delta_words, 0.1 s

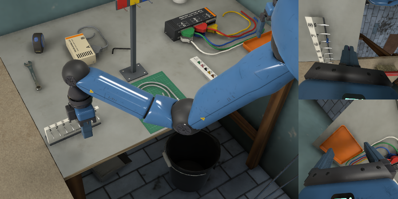R 489 877 1163, 0 100 0, -100 0 -6, 94. L -167 927 715, 5 99 -12, 41 -13 -90, 4. Base. Camera 1013, 2 73 68, 100 -2 0

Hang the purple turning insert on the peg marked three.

R right 0 L left 35 down 4 near 11 tipnear 1 ccw 5 tipright 1 close 4 B500500500
